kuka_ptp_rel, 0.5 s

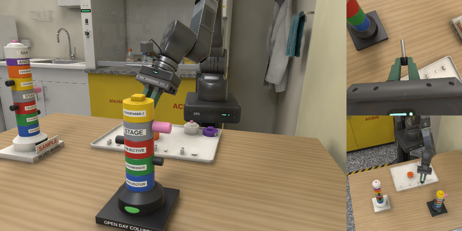R joints 10 43 91 -44 25 56, 647 -215 149, 39 -36 -84, -51 -85 13, 14. Torso joints 480. Base. Camera 1275 -80 331, -95 -8 -28, -9 100 1

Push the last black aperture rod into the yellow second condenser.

PTP_REL {A1 2.42, A2 -0.09, A3 -4.88, A4 13.53, A5 -4.46, A6 -35.36}
GRIP(0.0)
